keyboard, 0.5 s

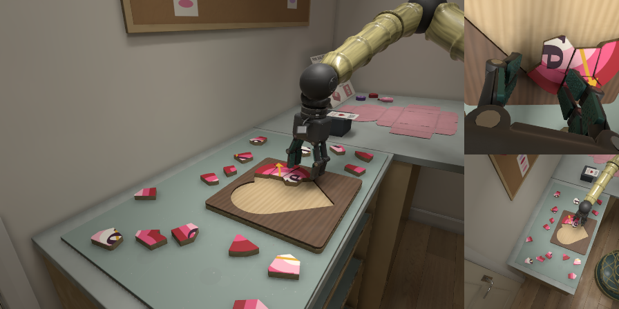R 188 352 706, -5 100 6, -64 -8 76, 66. Camera 417, -2 40 92, 100 4 0

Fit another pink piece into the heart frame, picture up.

> a38 r3 s115 k1 q5 l1 x5
